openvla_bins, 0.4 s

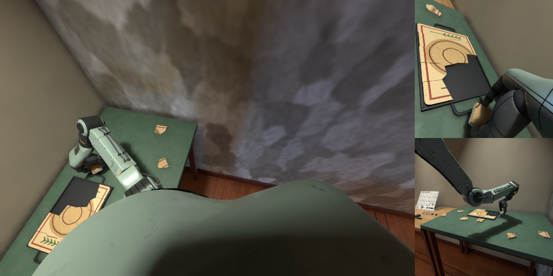R -518 135 839, 5 50 86, -90 40 -19, 27, tips 20 23 148, 20 85 150, 8 54 76, -14 51 68. Base. Camera 849, 0 -53 -85

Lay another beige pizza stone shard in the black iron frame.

112 186 89 132 176 178 26 128 128 128 128 128 128 128 128 128 128 128 128 128 128 128
